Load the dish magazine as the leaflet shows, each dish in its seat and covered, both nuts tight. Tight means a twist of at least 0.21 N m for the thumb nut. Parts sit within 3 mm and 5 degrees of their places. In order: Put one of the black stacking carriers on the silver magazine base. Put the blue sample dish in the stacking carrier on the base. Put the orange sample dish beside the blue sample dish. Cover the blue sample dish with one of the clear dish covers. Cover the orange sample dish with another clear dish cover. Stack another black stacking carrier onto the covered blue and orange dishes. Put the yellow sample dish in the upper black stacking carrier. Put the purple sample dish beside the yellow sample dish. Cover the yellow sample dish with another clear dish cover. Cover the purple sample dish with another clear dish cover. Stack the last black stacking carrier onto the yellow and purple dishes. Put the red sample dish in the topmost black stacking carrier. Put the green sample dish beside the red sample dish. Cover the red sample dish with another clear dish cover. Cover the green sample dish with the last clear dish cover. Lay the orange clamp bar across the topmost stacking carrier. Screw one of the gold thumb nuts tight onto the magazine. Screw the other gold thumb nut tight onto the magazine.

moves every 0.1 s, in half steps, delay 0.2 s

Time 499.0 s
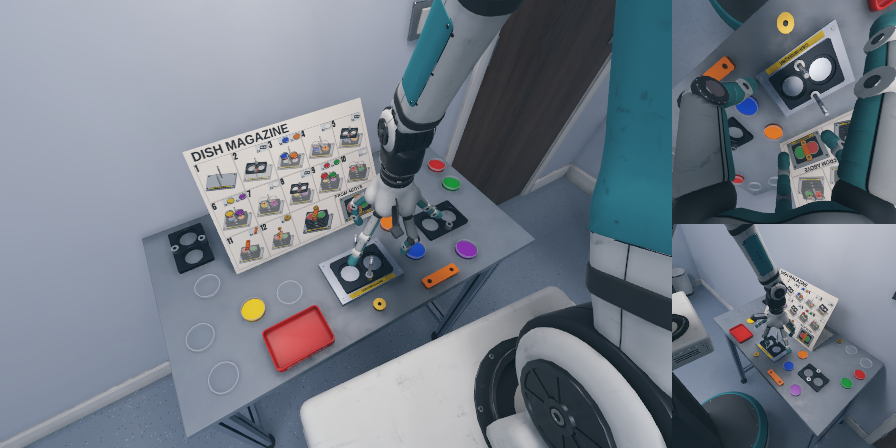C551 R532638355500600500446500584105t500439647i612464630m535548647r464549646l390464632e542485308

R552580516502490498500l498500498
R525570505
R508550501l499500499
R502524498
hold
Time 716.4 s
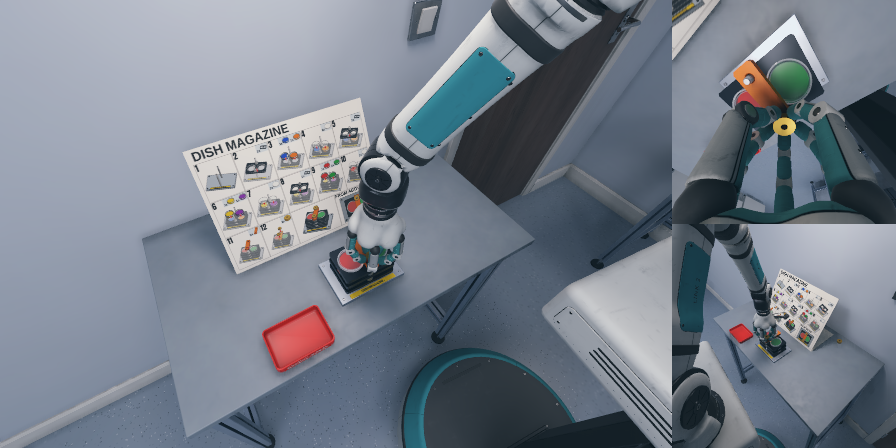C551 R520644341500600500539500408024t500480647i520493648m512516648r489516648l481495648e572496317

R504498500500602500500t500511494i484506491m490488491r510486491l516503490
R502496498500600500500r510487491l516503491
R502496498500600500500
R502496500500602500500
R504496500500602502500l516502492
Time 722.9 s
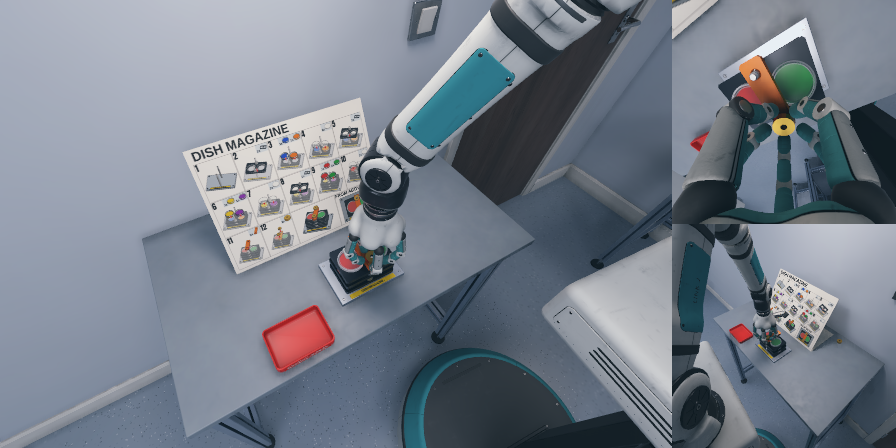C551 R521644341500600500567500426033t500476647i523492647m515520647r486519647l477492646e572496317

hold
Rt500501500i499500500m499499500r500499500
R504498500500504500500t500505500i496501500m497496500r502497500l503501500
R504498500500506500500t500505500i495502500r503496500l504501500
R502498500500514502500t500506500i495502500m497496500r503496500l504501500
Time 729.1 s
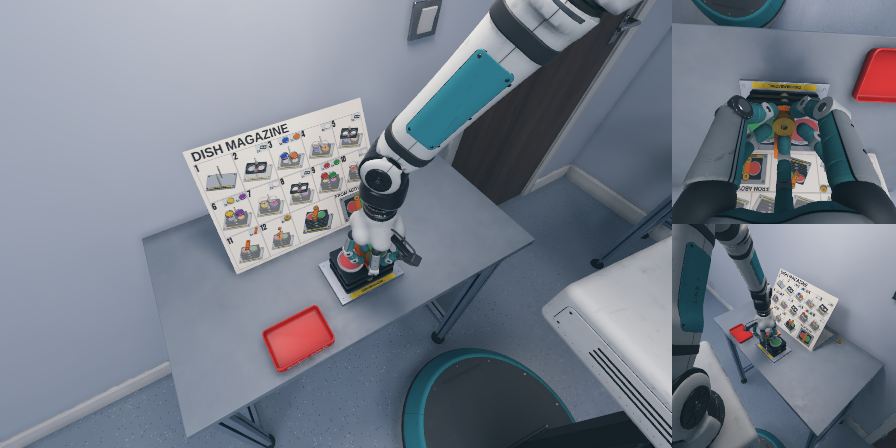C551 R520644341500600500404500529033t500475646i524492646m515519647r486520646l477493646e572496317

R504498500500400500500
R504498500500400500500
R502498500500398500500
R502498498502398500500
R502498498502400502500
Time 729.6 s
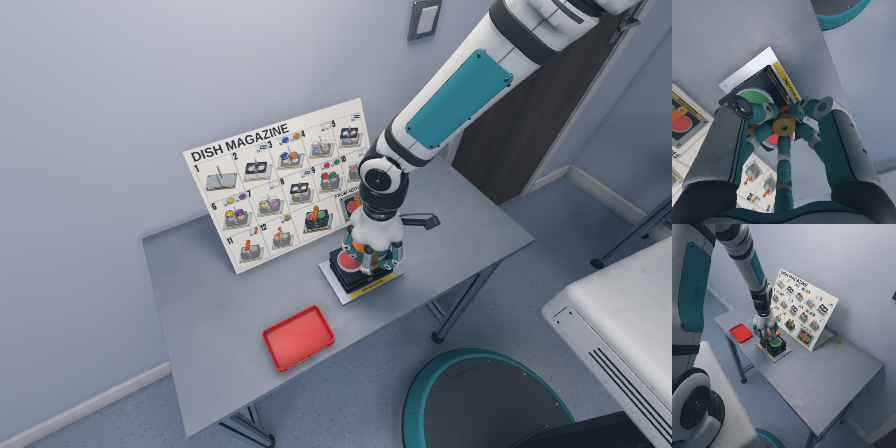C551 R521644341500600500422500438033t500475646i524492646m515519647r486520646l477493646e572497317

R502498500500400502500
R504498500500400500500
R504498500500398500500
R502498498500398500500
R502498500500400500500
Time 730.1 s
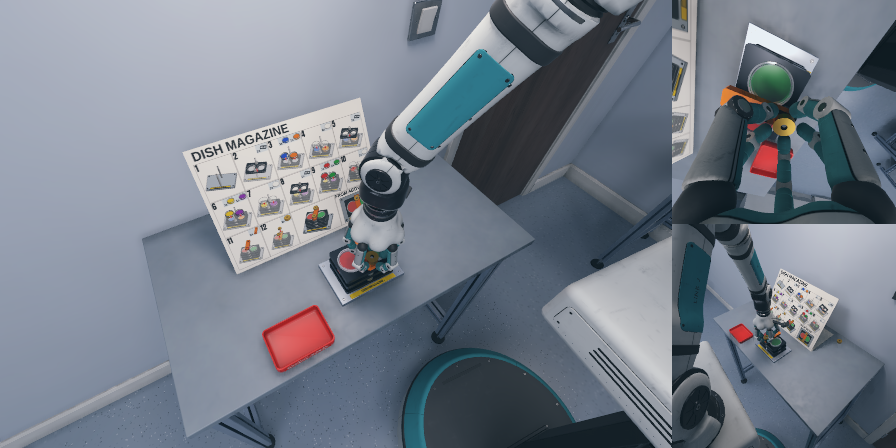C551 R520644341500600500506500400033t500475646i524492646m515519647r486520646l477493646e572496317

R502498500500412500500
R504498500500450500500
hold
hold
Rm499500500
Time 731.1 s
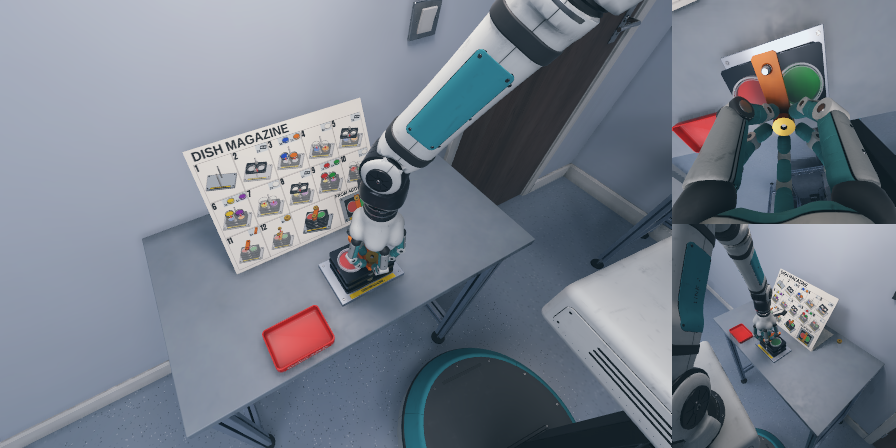C551 R520644341499600500575500434029t500478646i522493646m513518647r487519646l479493646e572496317

R504498500500598500500t500505500i500499500m499500500r502497500l500499500
R502498498500600500500t500499500i501500500r501498500l500499500
R502500498500602500500t500504497i493502496m495494496r504495497l508502496
R504500500500602500500t500509494i486505493m490488492r507490493l515505492
R504498500500602500500t500514492i481506489m487484488r510486489l519506489
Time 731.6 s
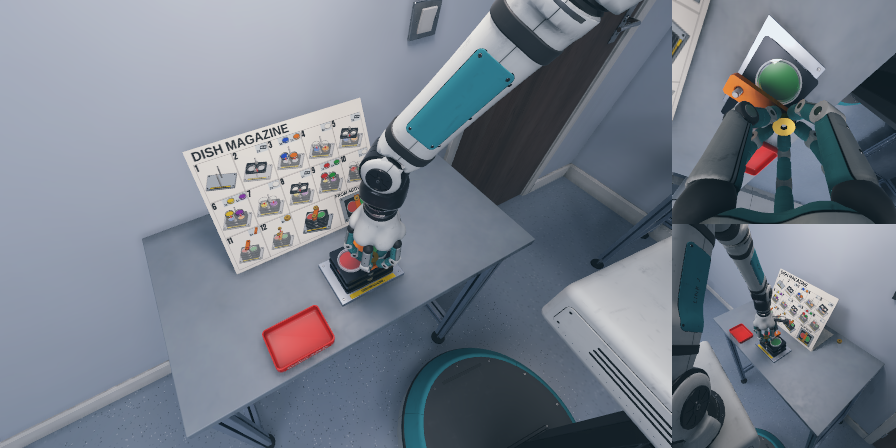C551 R520644341500600500512500401024t500481647i520493647m513516647r488516647l480493647e572496317

R502498500500602500500t500513493i483505491r510486490
R502496500500600500500m488485489
R502496500500600500500r509487491
R502496500500602500500
R504496500500602502500
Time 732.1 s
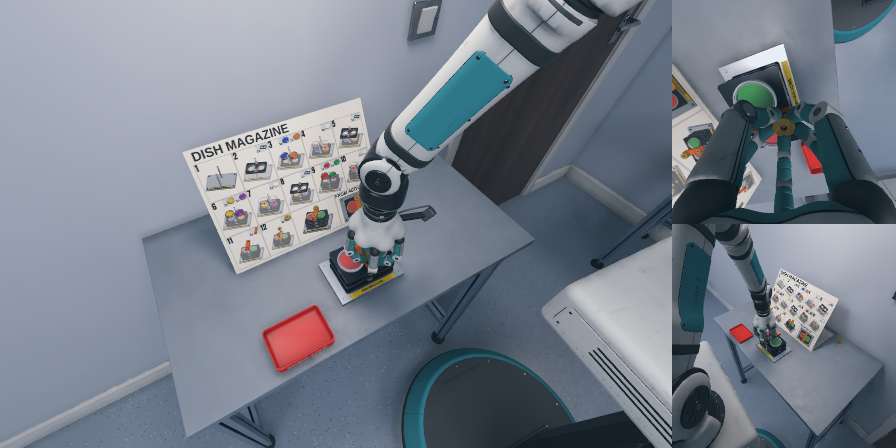C551 R520645341500600500425500434021t500481646i518495646m512514646r489515645l482494646e572497317

R504496500500602502500
R504496500500602500500
R502496498500600500500
R502496498500600500500
R504496500500602502500
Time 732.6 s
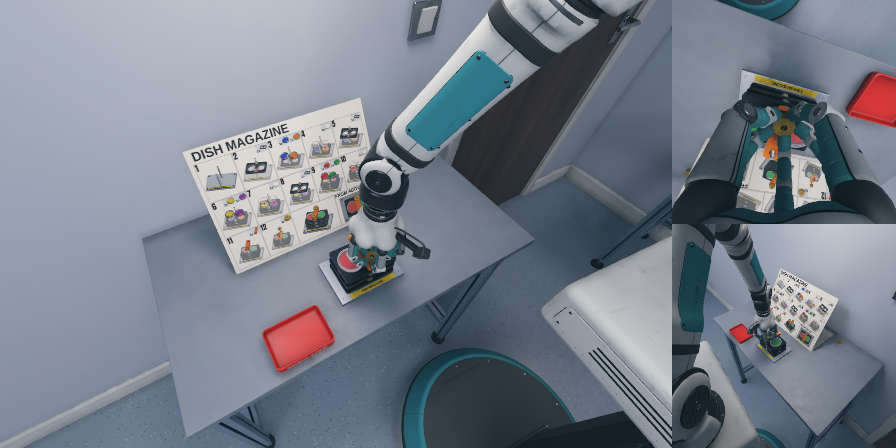C551 R520645341500600500403500525021t500482646i518495646m512514646r490515645l482494646e572497317

R504496500500602502500
R504496500498600500500
R502496500498600500500
R502496498500602500500t500512494m487486490l517507491
R502496498500602500500
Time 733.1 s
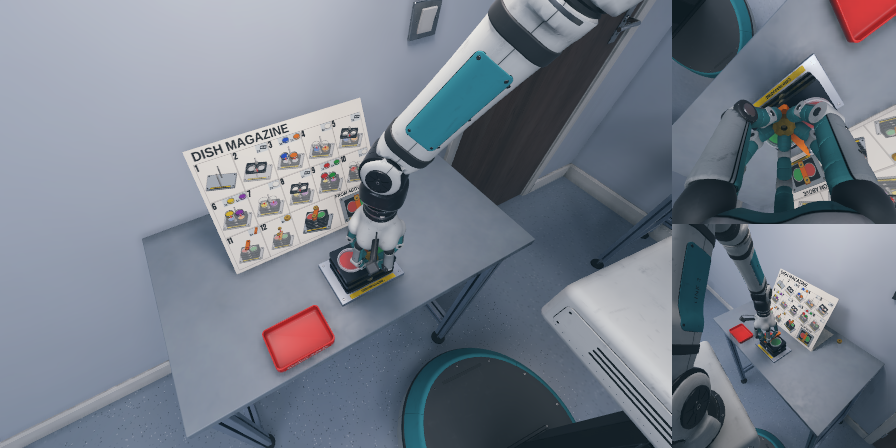C551 R520645341500600500465500594021t500482646i518494646m512514646r490515645l482494646e572497317

R502496498500602500500
R502496500500602500500
R502496500500602500500m484487489r507485491l517504490
R502496500500602500500
R502496500502602500500i485508491m482488489r505484491l517501491
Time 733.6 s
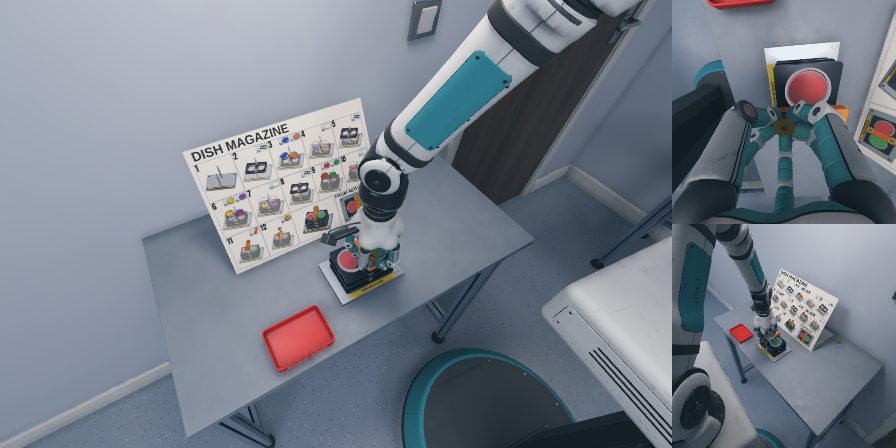C551 R520645341500600500558500582022t500482646i517493646m514513646r491516645l482496646e572497317

R504496498502602500500i488511492m482489489r503482491l519497491
R504496498500602502500i490515492r500481491l520493490
R504496498500576502500i491517492m483490489r499480491l520491490
R504494498500534500500i491518491r497479491l521490490
Ri491519492m482491490r496478491l521489490
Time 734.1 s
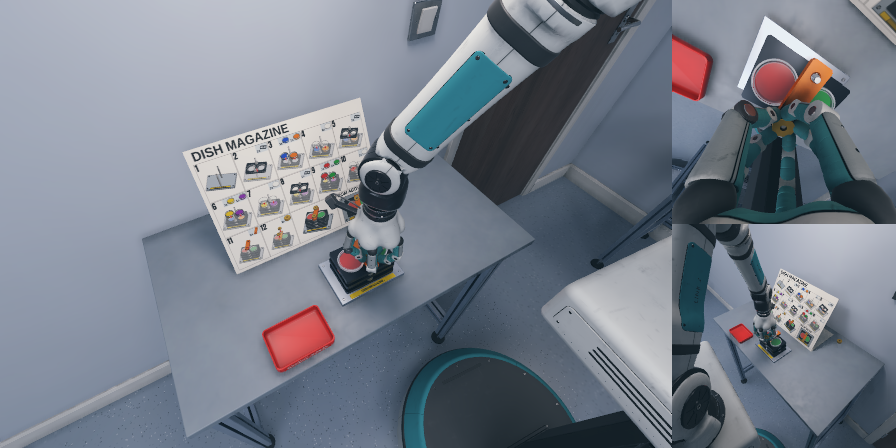C551 R520645341500600500600500499020t500482646i514489645m513512646r495518645l481501646e572497317

R502496498
Ri490517492m484491491r498479492l521493490
Rt500506497i494505497m492495496r501491497l510499496
Rt500499500i500499500m500499500r501500500l500502500
Rm500500499r499500500l500501500
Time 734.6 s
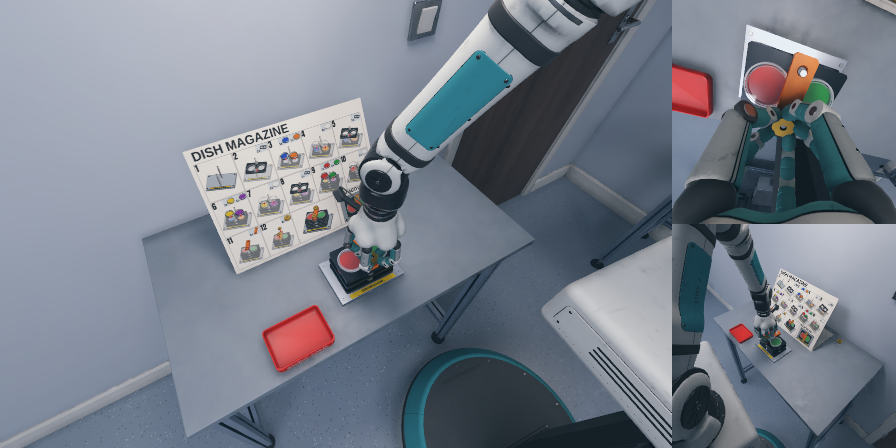C551 R520645341500600500599500485020t500482646i514489645m513512646r495518645l481496646e572497317

R502496498t500499500i501500500m500501500r498500500l499500500
R502496498500500500500i501501499m499501499r498500499
Rt500499499i502501499m500501499r498500499l499499499
R504486500500498500500t500495499i506500499m502505499r495503499l495498499
R506470501500496500500t500491500i512500500m504511500r490506500l492495500
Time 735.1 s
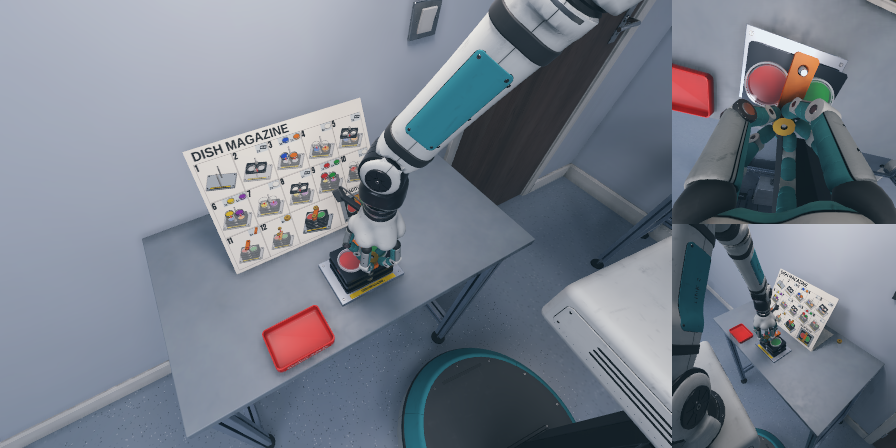C551 R520644341500600500599500485025t500480646i516487646m515513646r495520645l479498647e572497317

R513470510500480500500t500489501i515501501m505513500r487508501l490494500
R525480525500458500500t500488501i514500502m506512501r488508502l489493501
R533488536500440500500t500488500i512499501m506510500r490508501l489494500
R537490542500428500500t500488500i511498501m506510501r492509501l488495501
R539494544500424500500t500488500i512497500m506510500r492509500l488496500
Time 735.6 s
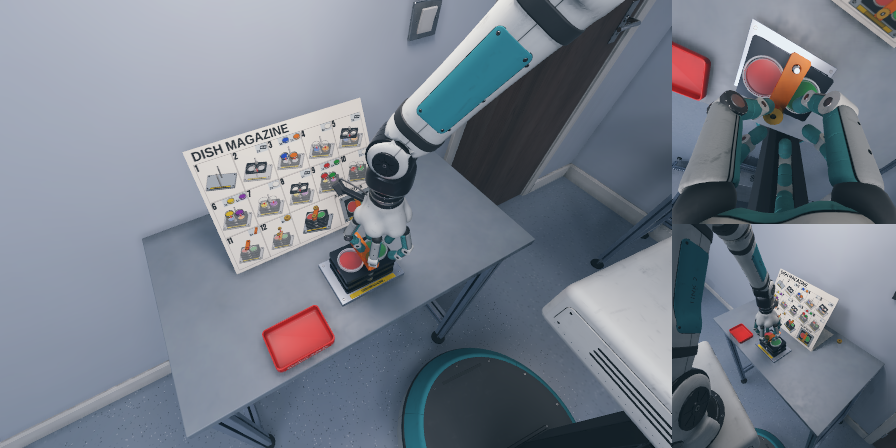C551 R524639345500600500600500508052t500466647i532488646m521527646r481528646l468491646e576493317

R542496545500424500500t500489500i512497500m507510500r493510500l488496500
R542494545500422500500t500489500i512496500m507510500r493510500l489496500
R542492545502422500500t500489500i511496500m507510500r493510500l489496500
R540494546502422500500t500489500i511496500m507510500r493510500l489496500
R540494546500422500500t500489500i511497500m507510500r493510500l488496500
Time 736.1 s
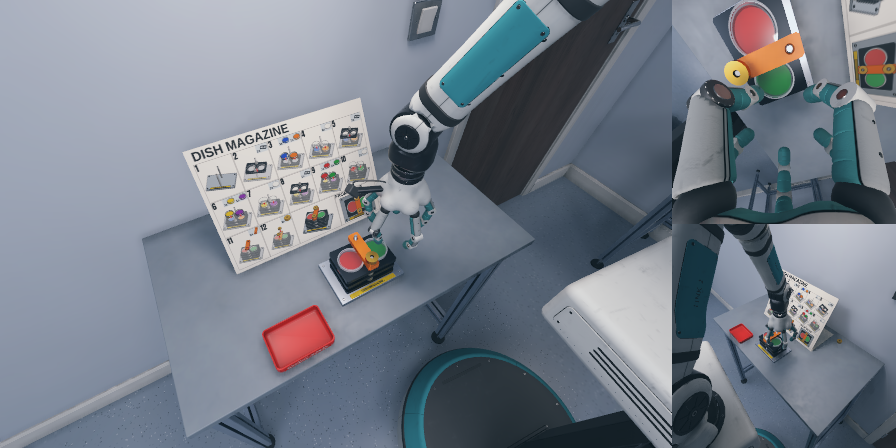C551 R534638358500600500569501572087t500448647i548484647m530541646r470542647l452484647e582491323

R542494545500424500500t500489500i512497500m507510500r493510500l488496500
R542494545502424500500t500488500i512497500m507510500r493509500l488496500
R542494545502422500500t500489500i512496500m507510500r493509500l489497500
R540494546500422500500
R540494546500424500500
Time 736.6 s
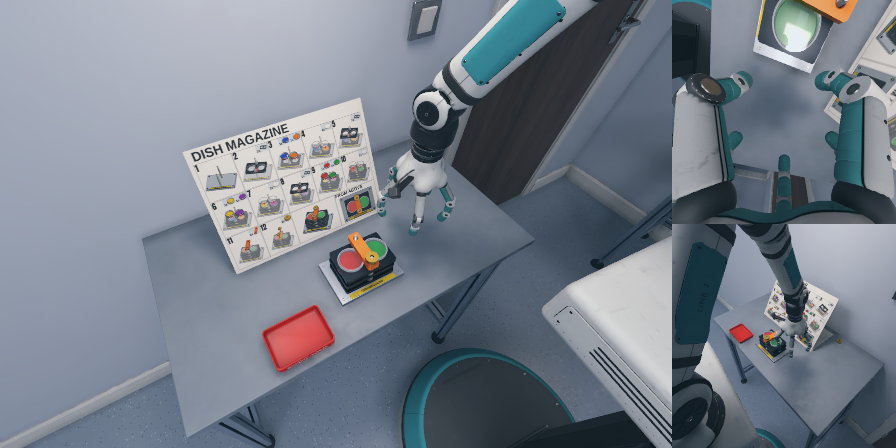C551 R545637371499600500502500600122t500431647i565479647m540556647r460556647l434479647e588491329

R540494546502424498500m501501500
R542494545502422498500
R541494543500422500500
R540494546500424500500
R540494546502424500500
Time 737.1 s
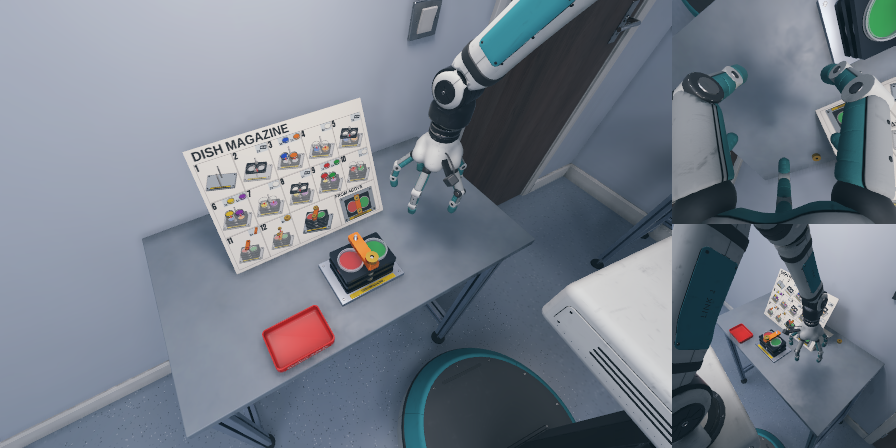C551 R556635383500600500434500575134t500426647i571477647m544561647r456561647l429477647e593491335

R540494546502422500500
R536494546500422500500
R526494547500424500500
R516494548502424500500
R506494552502422500500
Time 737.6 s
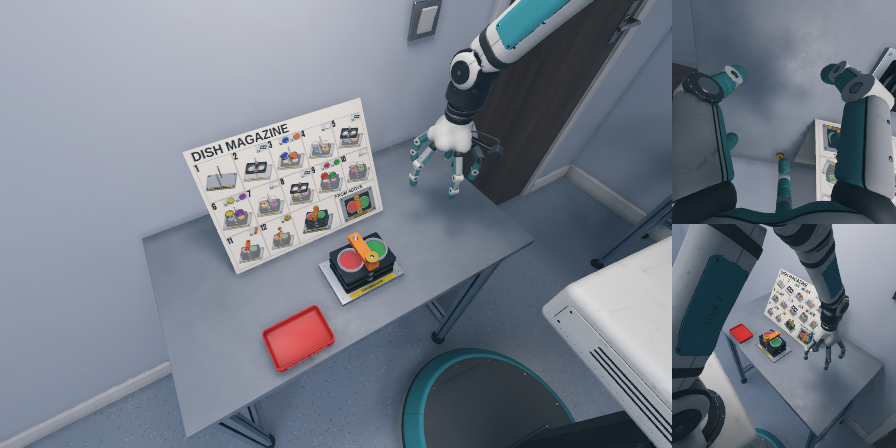C551 R565634397499600499401499511134t500425647i571477647m544561647r456561647l429477647e599492340

R496494555502422500500
R483494556500424500500
R471494558500424500500
R457494562502422500500
R443494563502422500500
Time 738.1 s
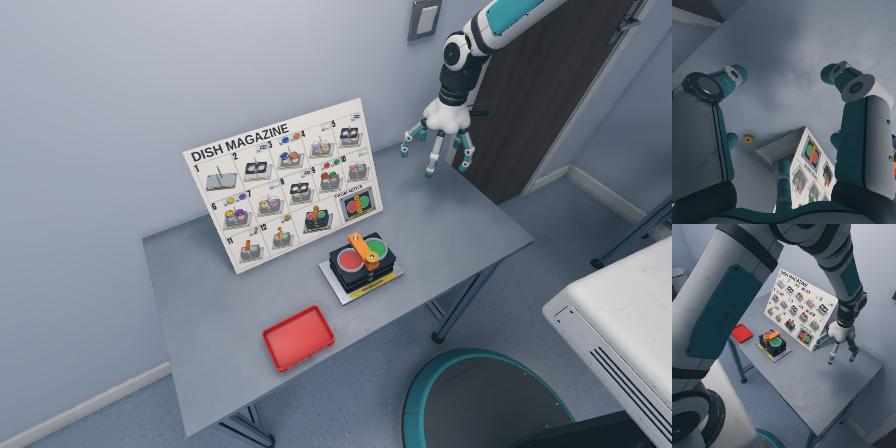C551 R564633412500600499419499441134t500425647i571477647m544561647r456561647l429477647e599498347

R433496564502424500500
R429500567500424502500
R433526562500430502500
R444566553502440502500
R464592535502460502500
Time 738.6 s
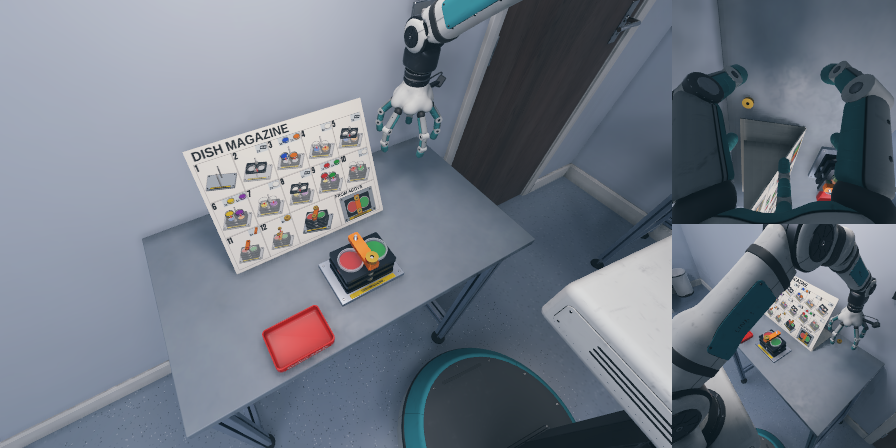C551 R546633430500600499480499402134t500425647i571477647m544561647r456561647l429477647e591513355

R486598514502482502500
R498582502
R502558498
R502530498
R502510498
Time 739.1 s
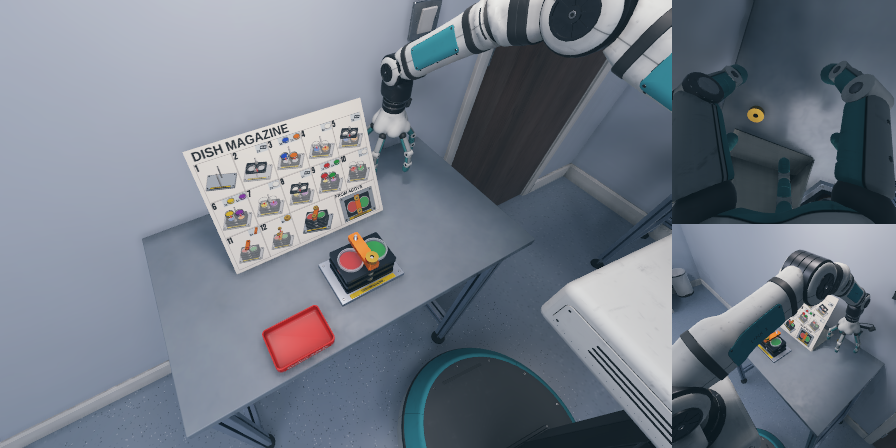C551 R539656437500600500505500400134t500425647i571477647m544561647r456561647l429477647e584537363

R504500498500500500500
hold
hold
R502504500
R502514500
R504524500
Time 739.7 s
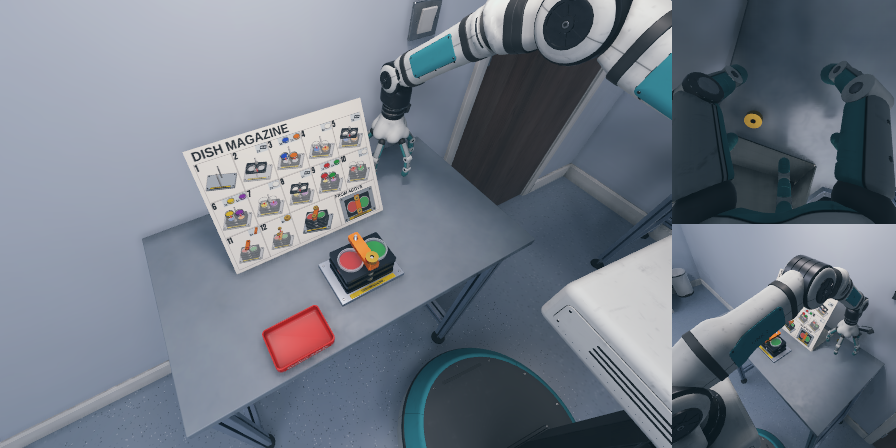C551 R539659437500600500505500400134t500425647i571477647m544561647r456561647l429477647e584540364

R502532500
R502532498
R502522498
R510510497
R519502494
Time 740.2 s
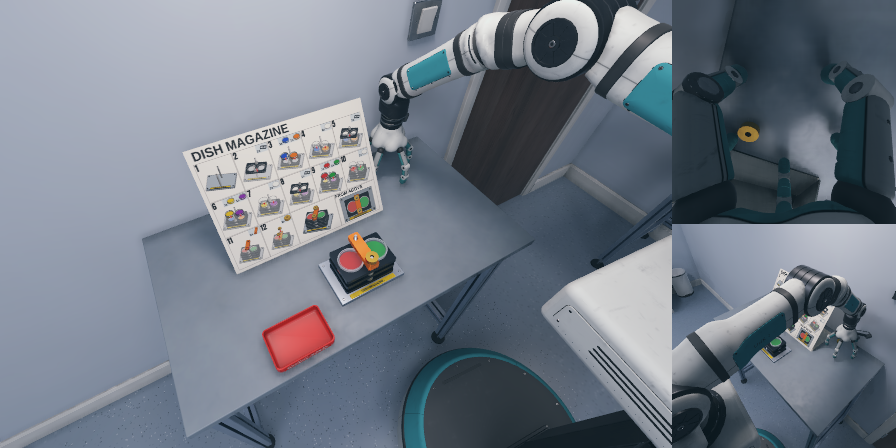C551 R539667437500600500505500400134t500425647i571477647m544561647r456561647l429477647e583546365

R523496493
R525496493
R527498493
R525498493
R515488494
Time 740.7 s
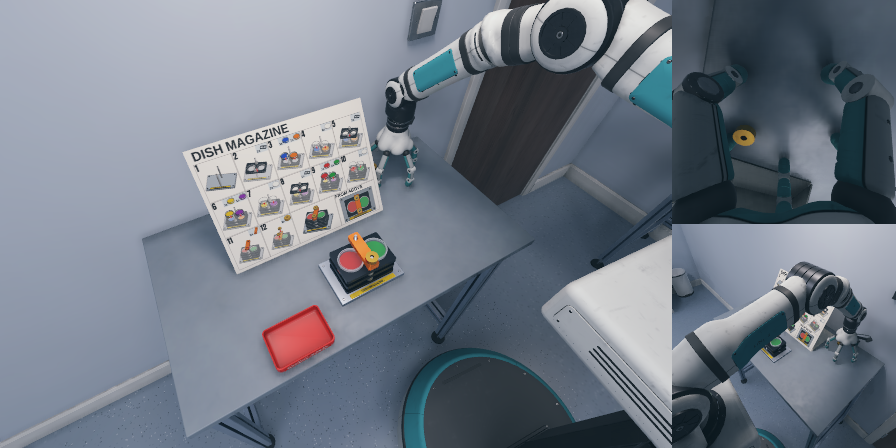C551 R544668435500600500505500400134t500425647i571477647m544561647r456561647l429477647e585543365

R502472500
R477462507
R451464512
R445472513
R457480511
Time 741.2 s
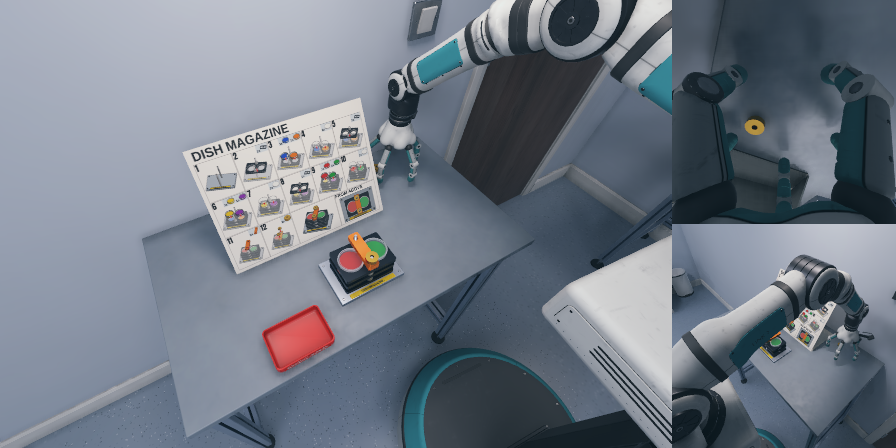C551 R542662436500600500505500400134t500425647i571477647m544561647r456561647l429477647e586539365

R475488507
R492494501
hold
hold
Rt500501500i501500500l499499500
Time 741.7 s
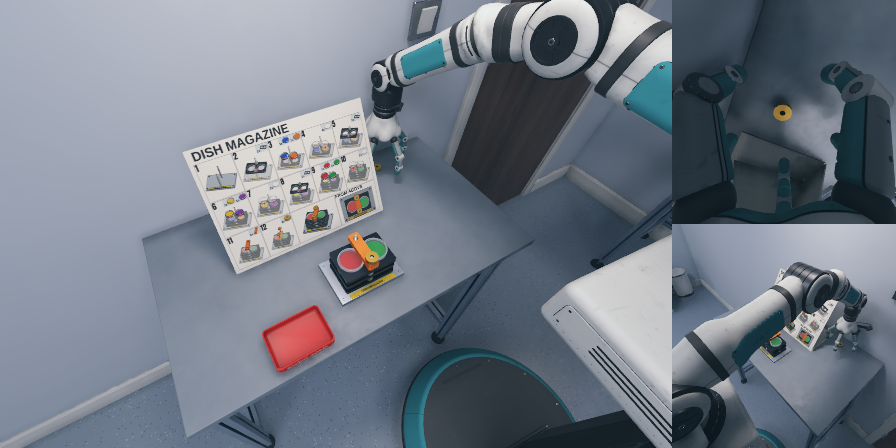C551 R534659438500600500505500400134t500425647i571477647m544561647r456561647l429477647e582545364

Rt500505500i498501500m498497500r502497500l503500500
Rt500508500i494502500m496494500r504494500l506502500
Rt500510500i491503500m494492500r506492500l509503500
Rt500508500i490503500m494491500r506491500l510504500
Rt500506500i490503500m493491500r506491500l511503500
Rt500504500i490503500m493491500r507491500l511503500
Rt500504500i489503500m493491500r507491500l511503500
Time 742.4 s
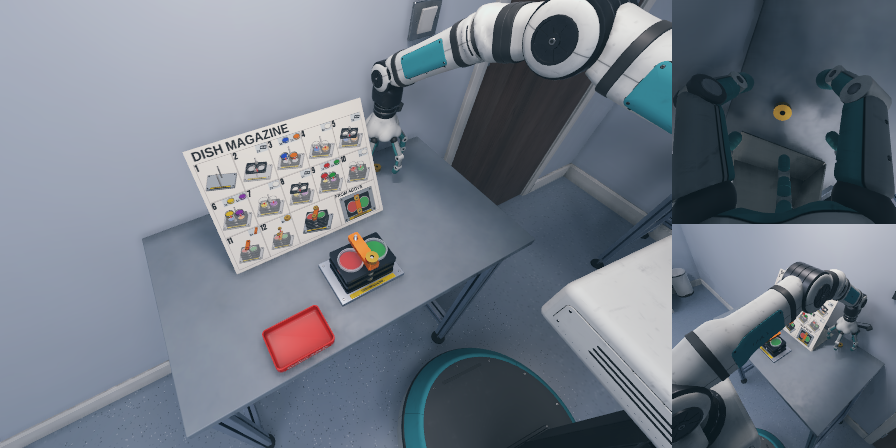C551 R534659438500600500505500400115t500436647i564479647m539553647r462553647l437479647e582544364

Rt500505500i489504500m493490500r507490500l511504500
Rt500507500i489504500m493490500r507490500l511504500
Rt500508500i489504500m493490500r507490500l511504500
Rt500509500i489504500m493490500r507490500l511504500
Rt500510500i488504500m493490500r507490500l512504500
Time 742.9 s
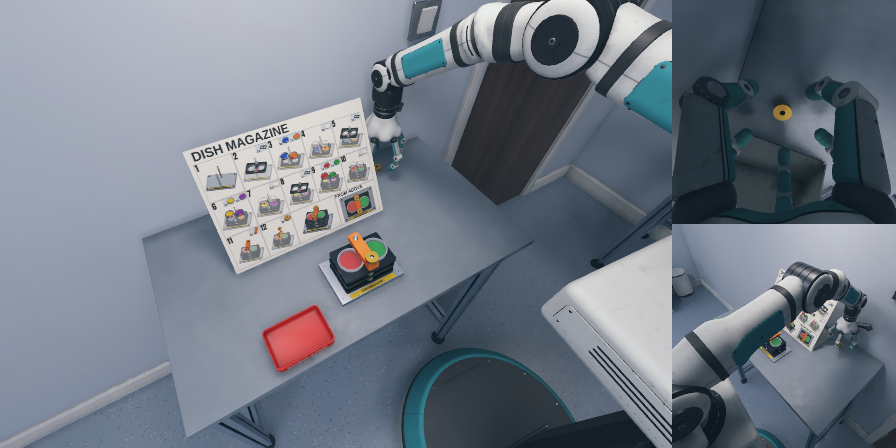C551 R534659438500600500505500400087t500443647i548484647m529539647r471540647l452484647e582544364

Rt500511500i488504500m493490500r507490500l512504500
Rt500512500i488503500m497495500r504494500l511504500
Rt500512500i494502500m497495500r503495500l506502500
Rt500511500i495502500m497497500r503497500l504501500
Rt500501500i496501499m498497499r502497499l504501499
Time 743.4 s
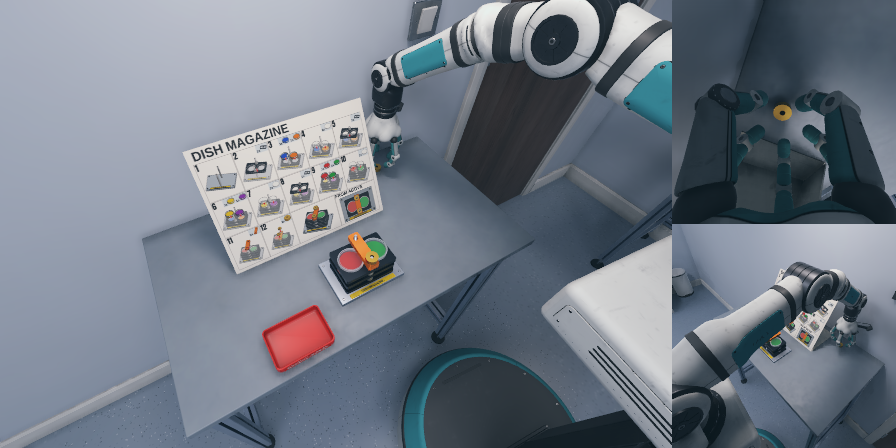C551 R534659438500600500505500400055t500459647i532490647m519526647r481526647l469490647e582544364

Rt500504498i491503497m494492497r506492497l509503497
Rt500502500i499500500m499499500r501499500l501500500
Rt500505500
Ri503499501r498503501
Rt500502499i496501498m498497498r502497498l503501498
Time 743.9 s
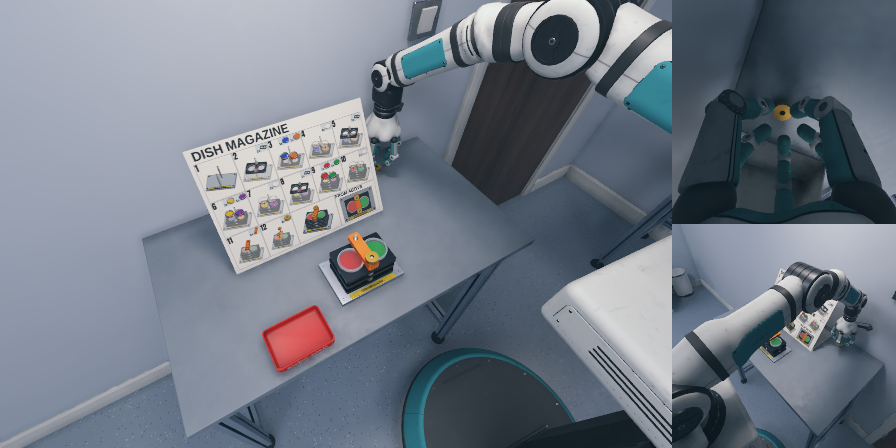C551 R534659438500600500505500400038t500468646i523492646m515520645r486520645l477493646e582544364

Rt500501500i501500500m501501500r499501500l499500500
hold
hold
hold
R502498500
hold
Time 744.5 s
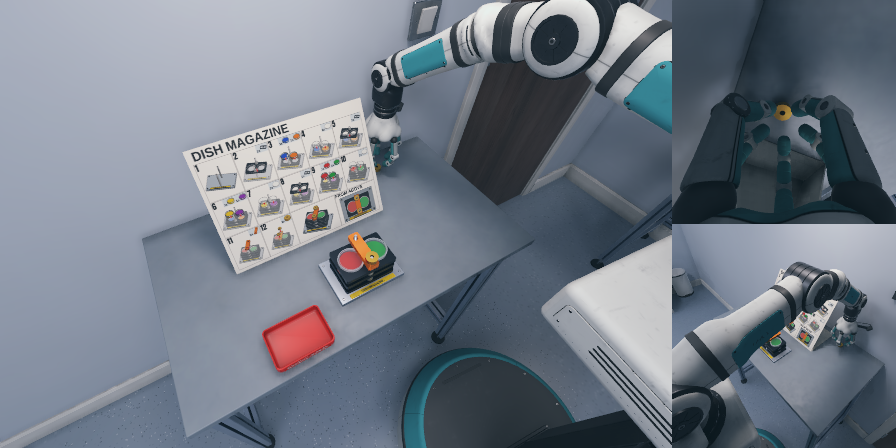C551 R534659438500600500505500400040t500472646i526492647m516522646r484522646l474492647e582544364

hold
hold
R502508498500502500500
R500518498
R500528498500502500500
R500530500
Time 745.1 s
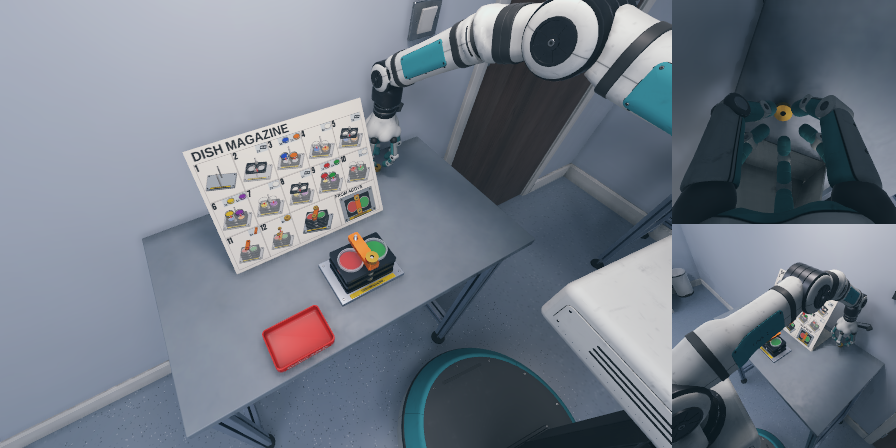C551 R534660438500600500505500400040t500472646i526492647m516523646r484523646l474492647e582545364

R502526498
R502516498
R502508498
hold
hold
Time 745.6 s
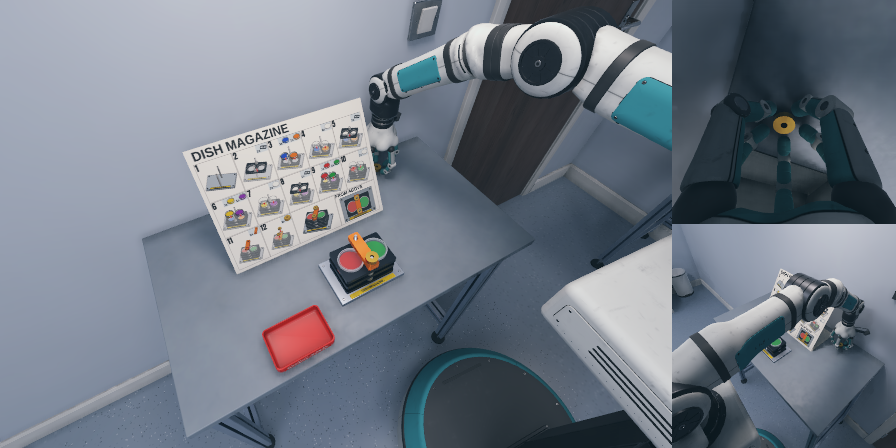C551 R533667438500600500504500400040t500472646i526492647m516523646r484523646l474492647e581552364

R504496498500502500500
hold
hold
R502498500t500501500i498500500m499499500r501499500l502500500
R502498500500498502500t500505500i495501500m497496500r503496500l505501500
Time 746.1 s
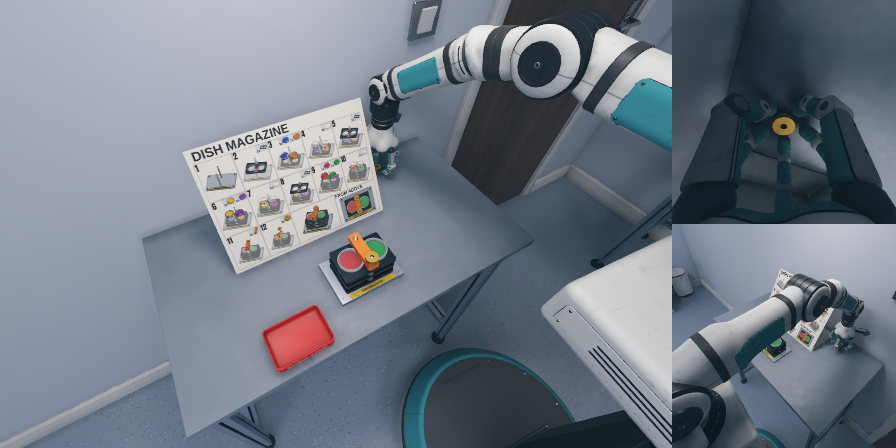C551 R533668438500600500503500400040t500472646i526492647m516523646r484523646l474492647e581552364

hold
Rt500505500i495502500m497496500r503496500l505502500
Rt500505500i495502500m497496500r503496500l505502500
R502498498500498500500t500505500i495502500m497496500r503496500l505502500
Rt500505500i495502500m497496500r503496500l505502500
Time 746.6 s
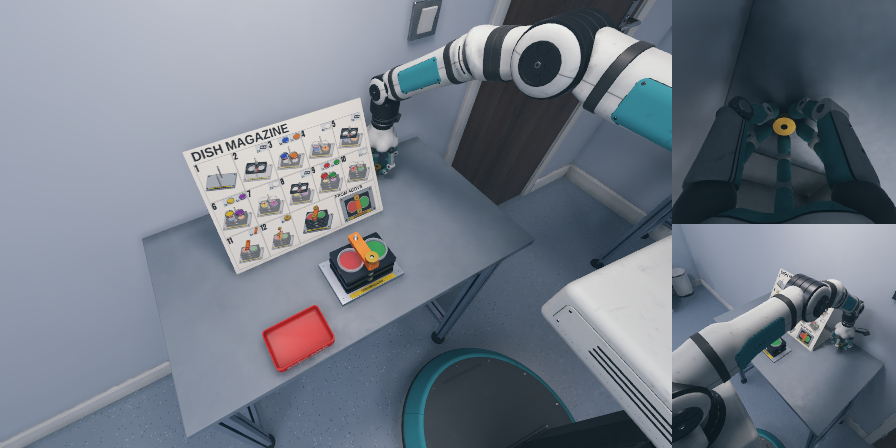C551 R533668438499600500504500400031t500477646i522493647m514519647r486519647l478493647e581552364

Rt500500499i499500500m497496500r500499500l506502500
R504498500t500503499i495502498m497497498r503496498l505501498
R504496500t500507496i489503494m494492494r506491494l510503494
R504486500t500510495i485505491m492489492r509488492l514504491
R502472498t500508496i488504493m494491494r507491494l511504493
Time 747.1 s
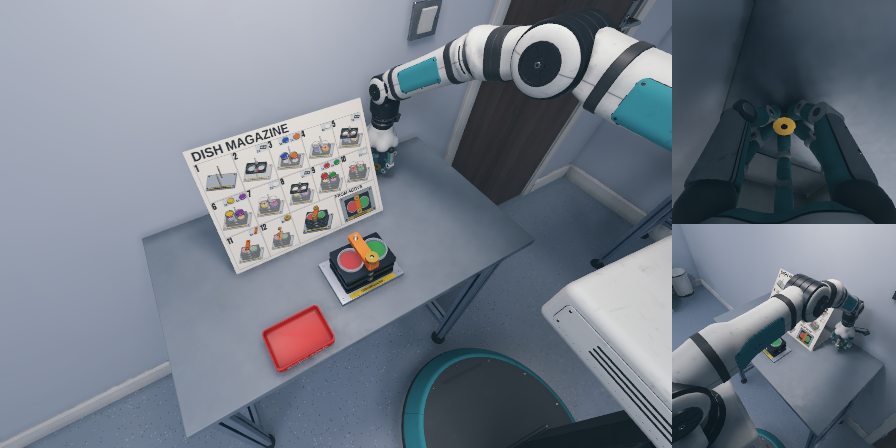C551 R533668438500600500505500400025t500480647i519494648m512516648r488517647l482494648e581552364

R502462498t500507497i489504494
R502462498l511503494
R504476500
hold
hold
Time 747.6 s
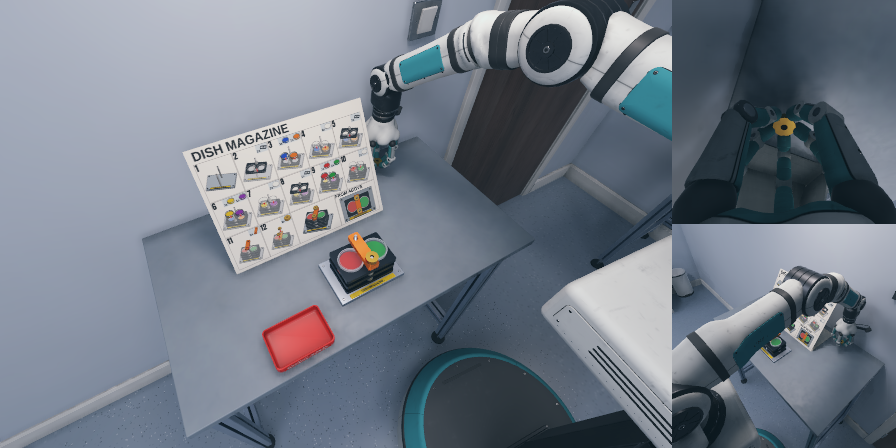C551 R533661438500600500505500400022t500481646i518494647m511515646r488516646l483495647e582546364

hold
R502480498
R503462496500498500500
R511438489
R519426478500496500500
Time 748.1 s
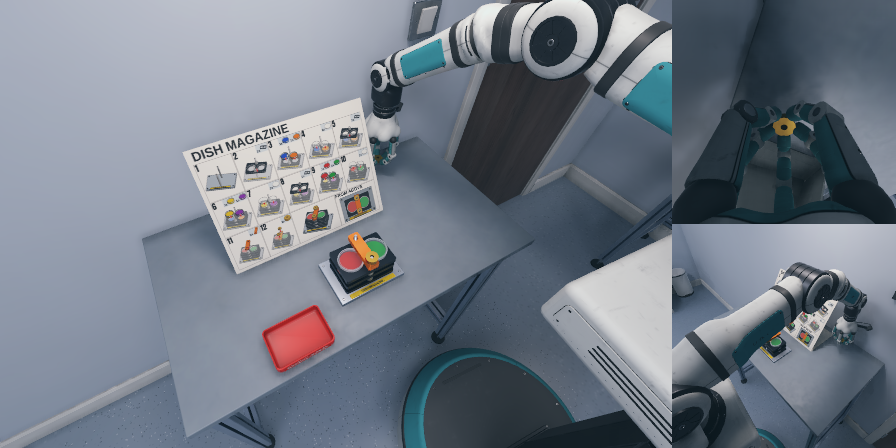C551 R533658438500600500505500400022t500481646i518494647m511515646r488516646l483494647e582545364

R537438455500490500500
R555462435500486500500t500508496i488505493m493491494r507490494l513503493
R556476417500482500500
R548484400500478498500i487506493m493490494
R525490388498472498500t500510495i486506492m492489493r509488493l515504492
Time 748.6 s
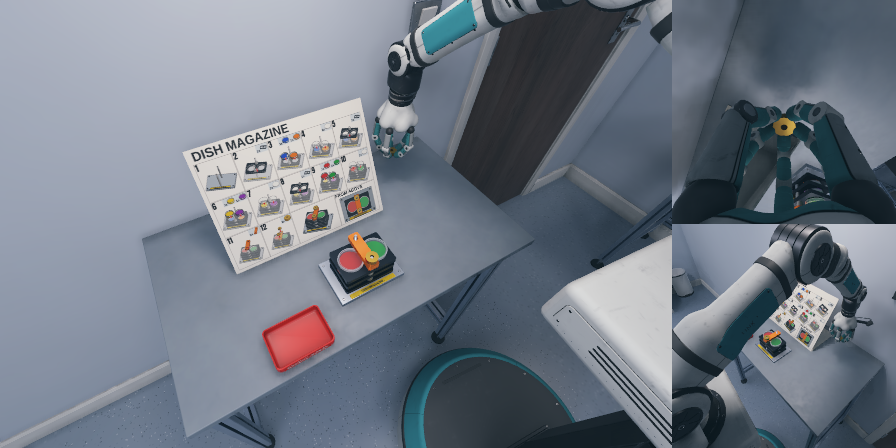C551 R542644426499600501514501401022t500481646i518494647m511515646r488516646l483494647e586522358

R496492382498468500500i485506492m492488493r510488492l515504491
R468492385498468500500
R450490389498468498500m492488492
R441490394500468500500
R434490399500470500500
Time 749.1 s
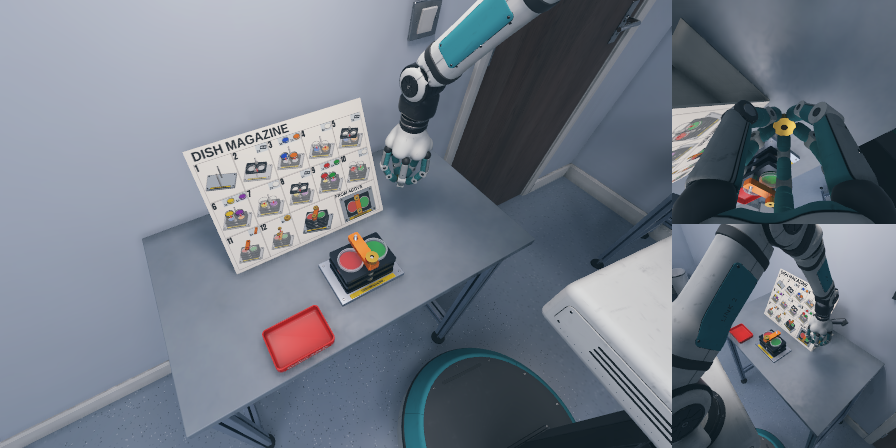C551 R542642396500600500540500409022t500481646i518494647m511515646r489516646l483494646e586503344

R430490402498470500500
R430492402498470500500
R433492407498472500500
R440490419498474500500
R454494437500480502500
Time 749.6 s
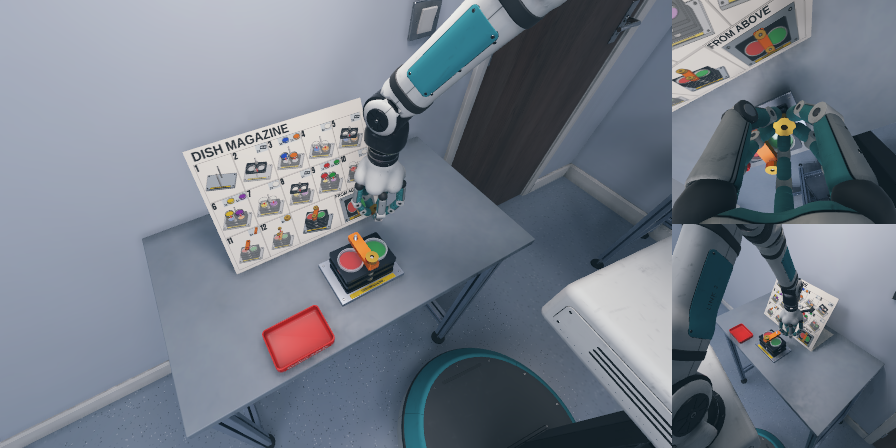C551 R522640368500600500565500424022t500481646i518494647m511515646r489516646l483494646e577499330

R473500459500488502500
R487502477498494500500
hold
hold
R502498500500500502500
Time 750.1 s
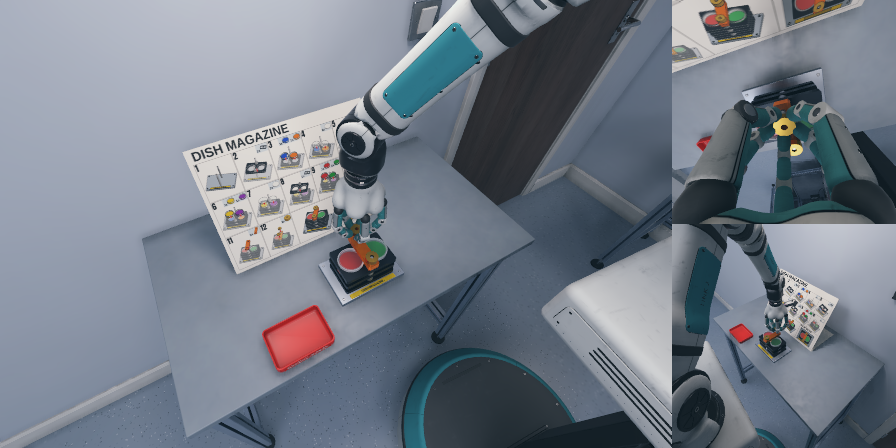C551 R513639356500600500575500434022t500481646i518494647m511515646r489516646l483494646e572500323

hold
hold
R502500498
R502504498
R502506498
R502506500
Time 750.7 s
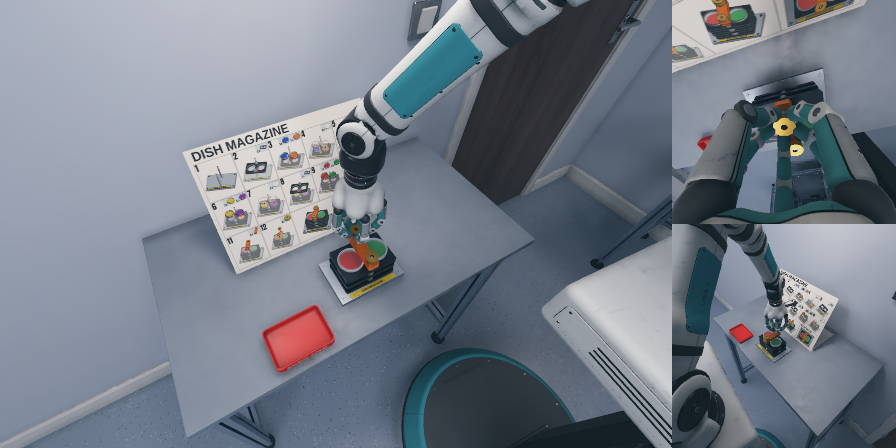C551 R512640356500600500575500434022t500481646i518494647m511515646r489516646l483494646e571500323

R504504500
R504502500500502500500
R502502498500512500500
R502502498500522500500
R502502500500530500500
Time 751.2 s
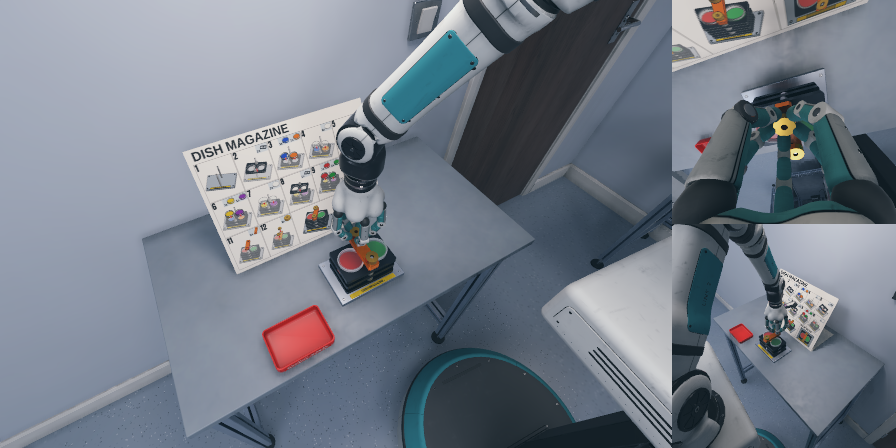C551 R513642356500600500574500433022t500481646i518494647m511515646r489516646l483494646e571501323

R502502500500534500500
R502502500500536500500
R504502500500534502500
R502498500500520502500i485507491m492488492r509487492
R502498498500506500500
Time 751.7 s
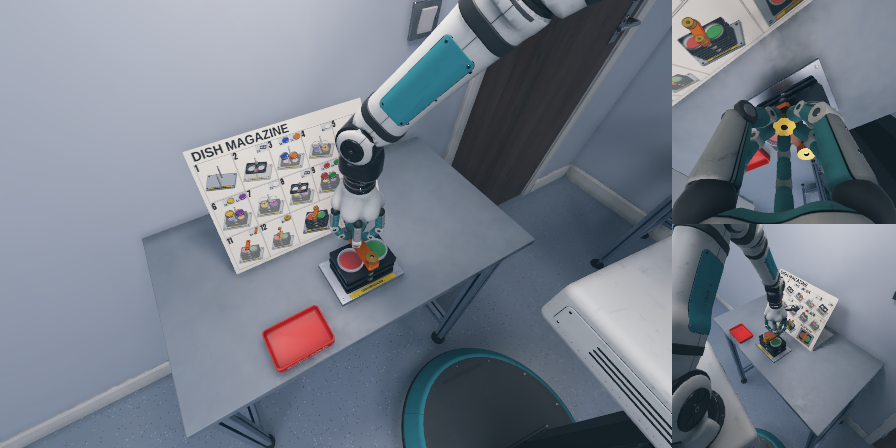C551 R512643356500600500553500415022t500481646i518494647m511515646r489516646l483495646e570502323

hold
hold
R504498500500544500500
R504498500500588500500
R504498500500602500500
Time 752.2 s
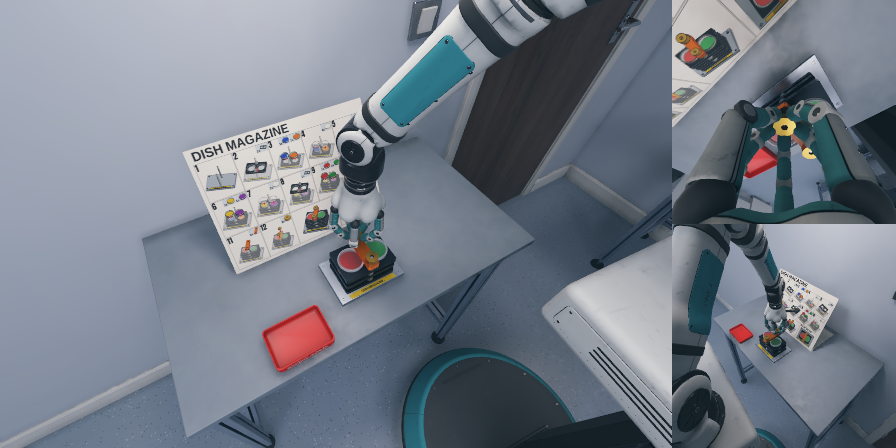C551 R512643356500600500545500411022t500482646i518494647m512515646r489516646l483495646e570502323

R504498500500604500500i485508491l515502492
R504498498500604500500
R504498498500604500500
R504498498500604500500
R504498498500604500500
